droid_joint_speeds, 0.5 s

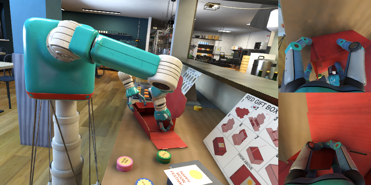R joints 73 38 -95 95 52 -61 -47, 496 -143 775, 37 0 -93, -65 72 -26, 1, tips 0 -7 121, 7 0 121, 0 7 122, -7 0 122. L joints 76 43 -100 120 36 -53 -22, 402 80 818, 39 -31 -87, 71 71 6, 94, tips 0 48 123, 50 0 123, 0 -60 123, -52 0 123. Torso joints 446. Base. Camera 87 -877 1180, 30 92 -26, 95 -29 10

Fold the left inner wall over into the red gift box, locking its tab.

[0.00, 0.00, 0.00, -0.01, 0.01, 0.00, -0.01, 1.00, 0.000, 0.000, 0.000, 0.000, 0.000, 0.000, 0.000, 0.000, 0.000, 0.000, 0.000, 0.000, 0.25, -0.23, -0.10, -0.39, 1.02, -0.03, -0.54, 0.37, 0.000, -0.006, 0.000, -0.020, 0.000, 0.000, 0.000, 0.021, 0.001, 0.019, 0.000, -0.001, 0.000, 0.000, 0.000, 0.000]
